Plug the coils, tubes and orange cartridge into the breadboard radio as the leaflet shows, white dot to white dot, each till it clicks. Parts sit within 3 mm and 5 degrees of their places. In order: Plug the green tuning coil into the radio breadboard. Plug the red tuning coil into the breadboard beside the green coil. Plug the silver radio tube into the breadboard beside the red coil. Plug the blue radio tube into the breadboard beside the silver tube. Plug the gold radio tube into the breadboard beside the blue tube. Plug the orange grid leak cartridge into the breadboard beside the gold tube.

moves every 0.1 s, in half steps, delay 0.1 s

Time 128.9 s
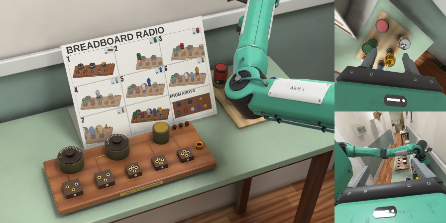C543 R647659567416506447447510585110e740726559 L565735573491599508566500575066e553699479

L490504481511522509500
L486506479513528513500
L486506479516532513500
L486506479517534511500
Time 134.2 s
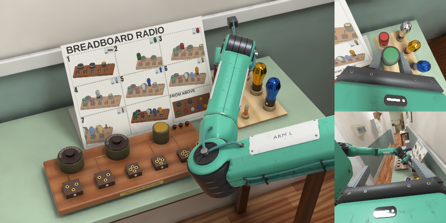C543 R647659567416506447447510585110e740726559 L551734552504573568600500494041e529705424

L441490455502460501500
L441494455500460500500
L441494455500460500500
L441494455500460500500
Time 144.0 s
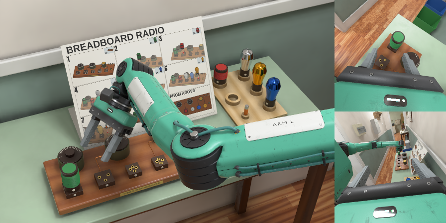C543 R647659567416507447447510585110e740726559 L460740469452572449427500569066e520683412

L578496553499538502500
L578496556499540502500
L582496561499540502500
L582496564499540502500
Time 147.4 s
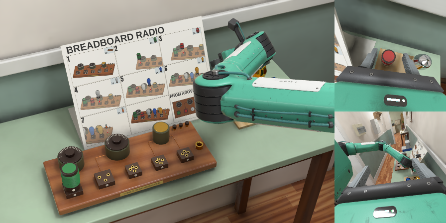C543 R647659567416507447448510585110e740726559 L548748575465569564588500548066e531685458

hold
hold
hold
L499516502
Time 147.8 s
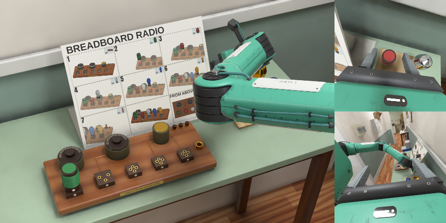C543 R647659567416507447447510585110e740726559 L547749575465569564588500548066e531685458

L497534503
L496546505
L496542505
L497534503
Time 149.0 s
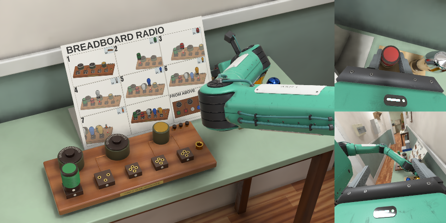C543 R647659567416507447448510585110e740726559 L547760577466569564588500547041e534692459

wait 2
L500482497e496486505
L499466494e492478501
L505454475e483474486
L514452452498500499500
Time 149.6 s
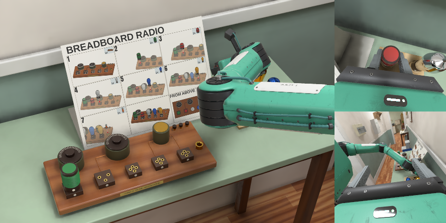C543 R647659567416506447447510585110e740726559 L546757577466569564588500547041e533689459

L519454423
L520462403498500499500
L509470391498496499500e467484424
L492474390498490499500e469482421
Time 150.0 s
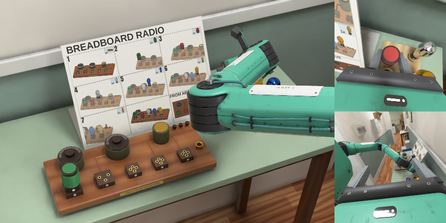C543 R647659567416506447447510585110e740725559 L550748563466569564588500547041e527685448

L466478395498484499500e473482419
L444482401498478499500e478482420
L426484407500472500500
L417486415500470500500
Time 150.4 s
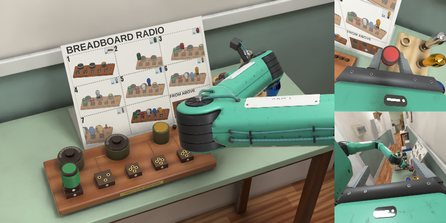C543 R647659567416506447447510585110e740726559 L544744541460570559583500556041e521681431

L411488420500470500500e492486431
L408490423502468501500e494482438
L408490426500468503500e495484442
L407490427500468503500e499486445
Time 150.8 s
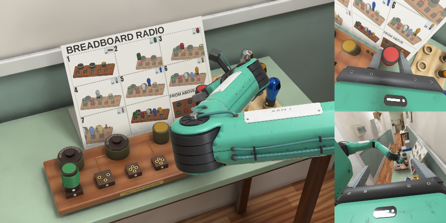C543 R647659567416507447447510585110e740726559 L526741525448570549569500573041e519678415

L407492427500470500500e500484446
L408494426500470500500e502486447
L410496424502472501500e504488451
L413500424500474503500e505488453
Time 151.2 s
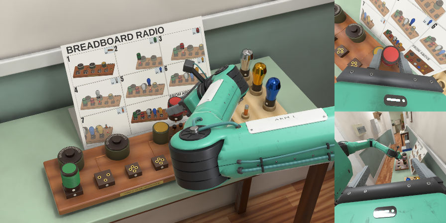C543 R647659567416507447448510585110e740726559 L506740510438570537551500586041e519675403

L414504422499476502500e505486455
L417508422500478500500
L418512420502482501500
L419514422500484503500
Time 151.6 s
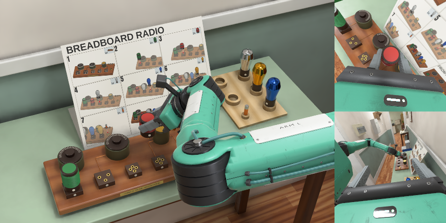C543 R647659567416507447448510585110e740726559 L488741494432569525535500594041e520672392

L422518421499488502500
L427520422500490500500
L437520431500492500500
L450518444e505492481
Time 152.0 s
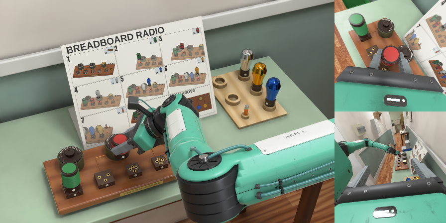C543 R646659567416507447448510585110e740726559 L471746477430569519526501597041e523671383

L464512458500496503500
L477506474
L491502485
hold
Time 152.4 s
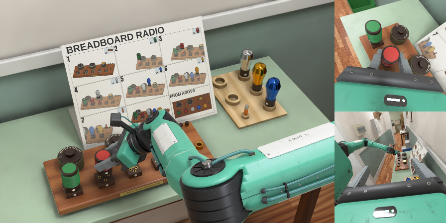C543 R646659567416507447448510585110e740726559 L462749468429568517523500597041e524669379

hold
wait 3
L504496501
hold
L503496503
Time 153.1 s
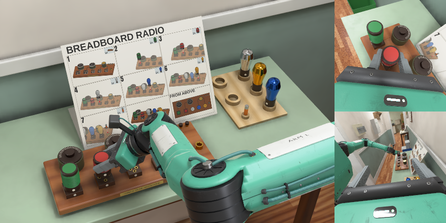C543 R646659567416507447448510585110e740726559 L462749468429568516523501597041e524669379

hold
L503496500
hold
L503500497500500497500
L503506497
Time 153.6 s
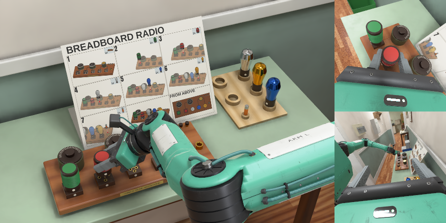C543 R646659567416507447448510585110e740726559 L462749468429568516523501597041e524669379

L503508497
L503508500
L503506500
L503506500
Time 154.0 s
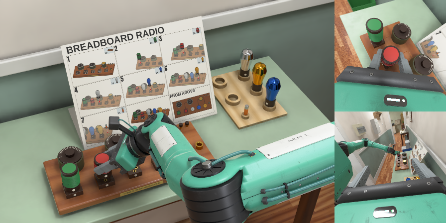C543 R646659567416507447448510585110e740726559 L462751468430569516523500597041e524670379

L503506500500502500500
L503508500
hold
hold
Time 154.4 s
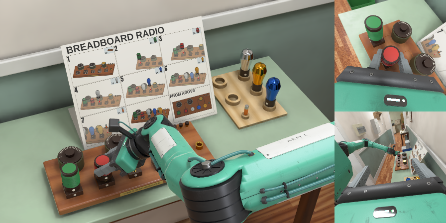C543 R646659567416507447448510585110e740726559 L462753468430569517524500597041e524671380

hold
L503506500
L503516500
L503522500
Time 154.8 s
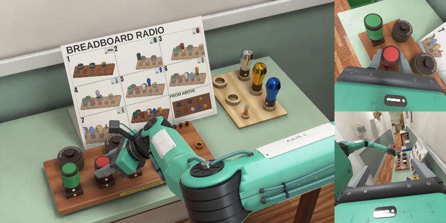C543 R646659567416507447448510585110e740726559 L462754468430569517524501597041e524671380

L504524498
L504526498
hold
hold
hold
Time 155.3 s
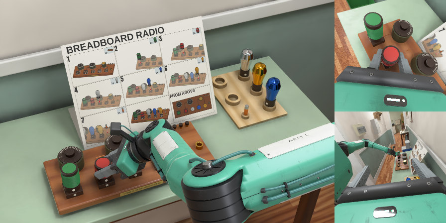C543 R647659567416506447447510585110e740726559 L462755468429568517524500597041e524672381

L504512498
L503500500
L503496500
L503492500
hold
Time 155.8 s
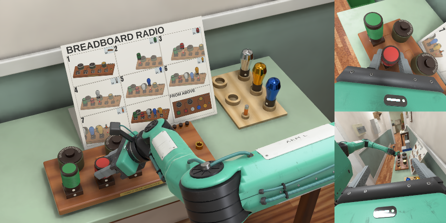C543 R646659567416507447447510585110e740726559 L462755468429568517523500597041e524672380

hold
hold
L503492500498500499525
hold
hold
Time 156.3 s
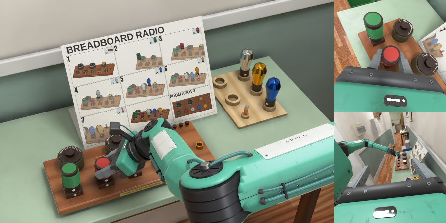C543 R646659567416507447448510585110e740726559 L462755468429569517523500597042e524672380

hold
hold
hold
hold
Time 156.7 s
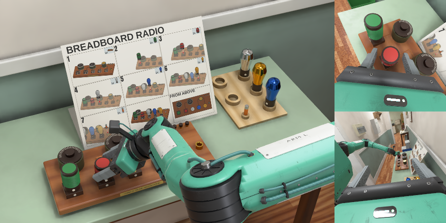C543 R646659567416507447448510585110e740726559 L462754468430569516523501597066e524671380

hold
L507478498
L513456500
L526440509501502498500
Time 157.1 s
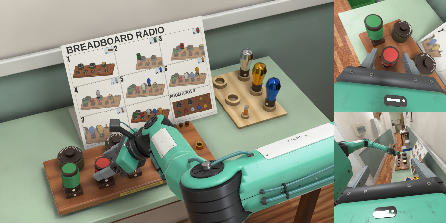C543 R646659567416507447447510585110e740726559 L463751468430569516523501597066e524671380

L544438523501504498500e501482493
L563452543500508500500e494490513
L579476562498510499500e489502530
L587490571500510497500e486512543
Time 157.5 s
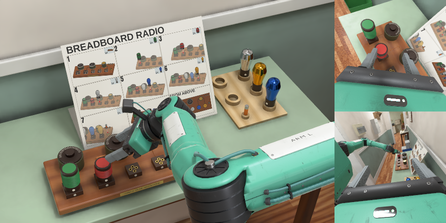C543 R647659567416507447448510585110e740725559 L473741474431570520527500596066e524667378

L588492572500510497503e485514550
L590492570498510499500
L590494570498510499500
L590494570500512497500
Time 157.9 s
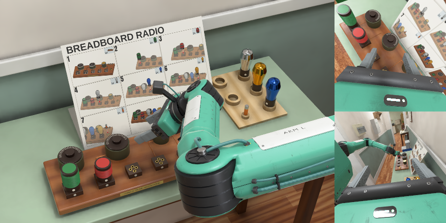C543 R646659567416507447447510585110e740726559 L491740489434571524534500594069e521670387

L588494569500512497500e489514568
L586492572500510497500
L586492575498510499500
L585494577498512499500
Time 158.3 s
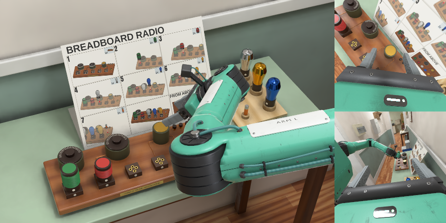C543 R646659567416507447448510585110e740726559 L509739505437572529542500591069e519673400

L582494577500512497500e501518588
L578492579500510497500e504516591
L575492582500510497500e509514597
L573494585498512499500e513514595
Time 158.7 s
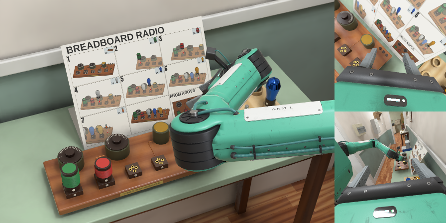C543 R647659567416507447448510585110e740726559 L526738521441574533549500587069e519678418

L571492586498512499500e519512598
L567492588500512497500e524510597
L566492590501510498500e528510595
L563492590501510498500e532508593
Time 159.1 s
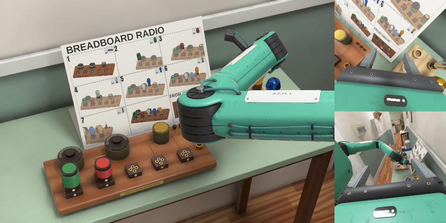C543 R647659567416507447448510585110e740726559 L540737540445575537556500583069e522680439

L562492592498512499500
L562492592498512499500
L563494590500512497500
L563496590500512497500
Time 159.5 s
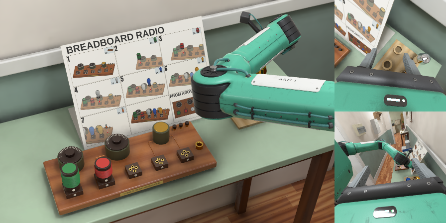C543 R647659567416507447448510585110e740726559 L553736560448576540562501578069e530681458

L559496589498510499500e554498583
L557498582500510500500e555496575
L550502572501510498500
L535510549
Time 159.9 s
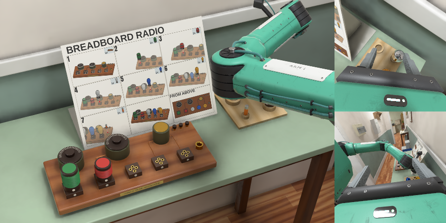C543 R647659567416506447448510585110e740726559 L565736578452577543568501574069e541681475

L517514527501504498500
L505510509
hold
hold
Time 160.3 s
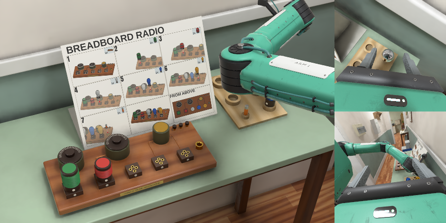C543 R647659567416507447447510585110e740725559 L569738584454577545570500572069e546683481

hold
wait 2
L497498495
hold
L498498493
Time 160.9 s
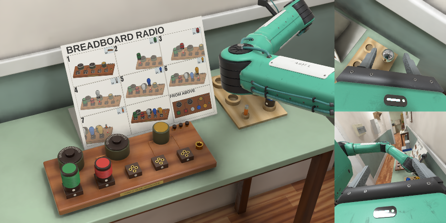C543 R647659567416506447448510585110e740725559 L569738584454577545570500572069e546683480

hold
L500498497
hold
L498504499
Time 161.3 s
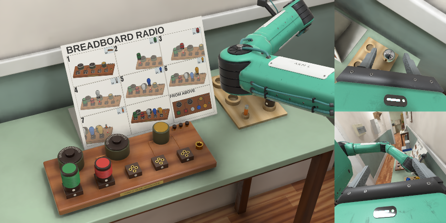C543 R647659567416506447447510585110e740725559 L569738584454577545570500572069e546683480

L497518500
L496534502
L495544503
L493544502
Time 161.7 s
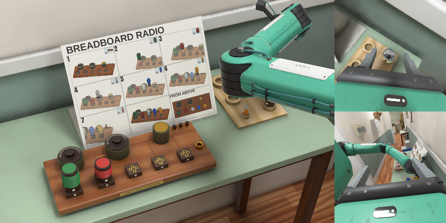C543 R647659567416506447448510585110e740725559 L568743584454577545570500572069e547685480

L493538502500500500500
L496530502
L497520500
L498512499
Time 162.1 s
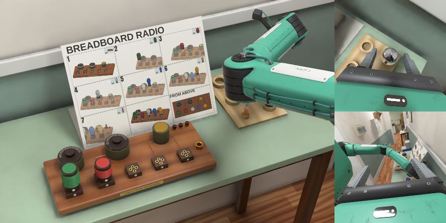C543 R647659567416507447448510585110e740725559 L567751586454577544570500572069e549689480

hold
hold
L500498497500500500462
hold
hold
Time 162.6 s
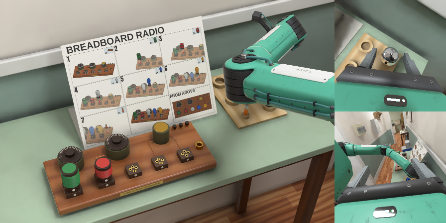C543 R647659567416507447447510585110e740725559 L567753586454577544570500572069e549690480

hold
hold
hold
L501484496
L501466496
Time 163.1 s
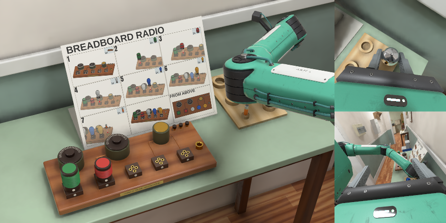C543 R647659567416506447447510585110e740725559 L567752586454577544570500572043e549690481

L500440497
L496426492
L481432464500498500500e465462479
L463450428500494500500
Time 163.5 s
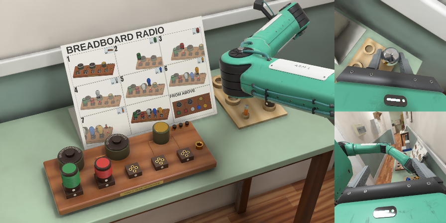C543 R647659567416506447447510585110e740725559 L566740585454577545570500572043e547685480

L451468408501492498500
L447480400500492500500
L446486399498492499500
L446488399498492499500
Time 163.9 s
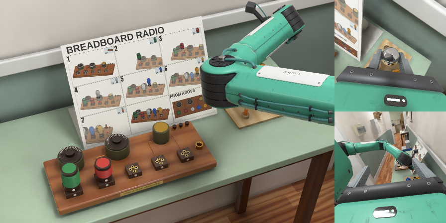C543 R647659567416507447447510585110e740726559 L556734566452577543566500575043e535681467

L446490399500492500500e456488415
L446492399500492500500e460484413
L443492399500492500500
L441492401500490500500
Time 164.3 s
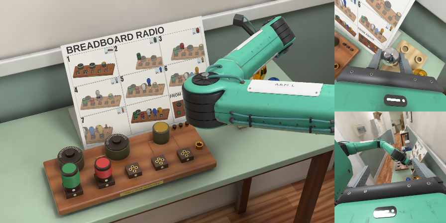C543 R647659567416506447447510585110e740726559 L545732546450577540562499578043e525679448

L439492404500490500500
L436492407500492500500
L432492409500492500500e484478402
L430492409498492499500e490474404
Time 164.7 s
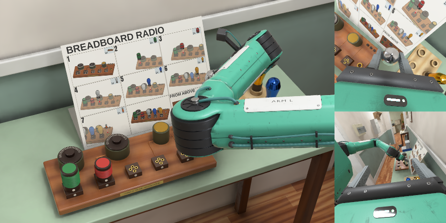C543 R647659567416507447447510585110e740726559 L532731526448577537557499582043e519676427

L429490414498492499500e494474402
L424490415500492500500
L421490420499492502500
L419490422499492502500
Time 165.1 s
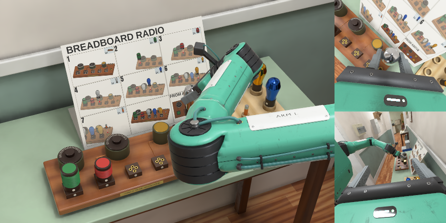C543 R647659567416507447447510585110e740726559 L517729508446577534552499585043e518671405

L420490424500492500500
L420492424500492500500
L420494424500492500500e517476429
L420500424502492501500e519480435
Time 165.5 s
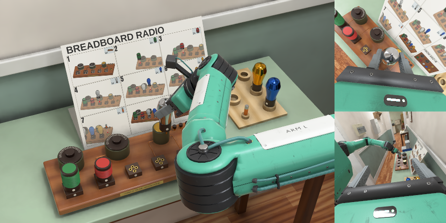C543 R646659567416507447448510585110e740726559 L500728493444577530547500588043e521667387

L420510427502492501500e519486445
L428526434500494500500
L448540450500494500500
L468550469
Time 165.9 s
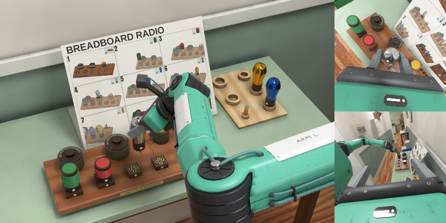C543 R646659567416507447448510585110e740726559 L483731479443577528543499590043e525664375

L487544484
L498532496
L504516498
hold
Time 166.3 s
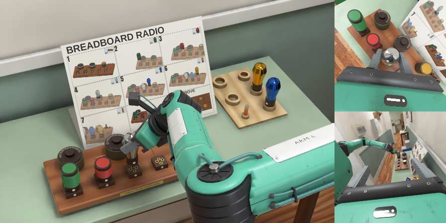C543 R646659567416507447448510585110e740726559 L480740476442577527542499591043e525666374

hold
L503496500
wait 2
L503496503
hold
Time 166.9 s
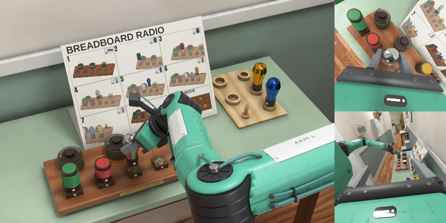C543 R646659567416507447448510585110e740726559 L480740476442577527542499591043e525666374

L504496501
hold
hold
L503504500
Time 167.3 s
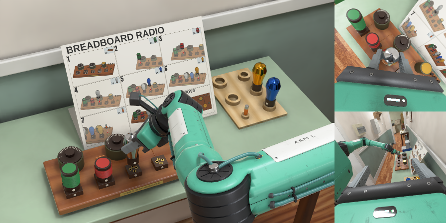C543 R646659567416507447448510585110e740726559 L481740476442577527542499591043e525666375

L503512500
L501512498
L503510497
L503508497
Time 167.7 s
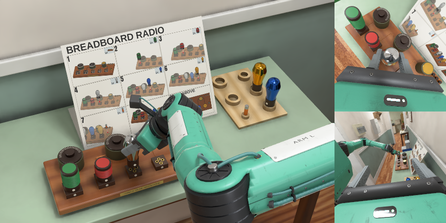C543 R646659567416507447448510585110e740726559 L481742476442577527542499591043e525667375

L503508500
L503506500
L503508500
hold
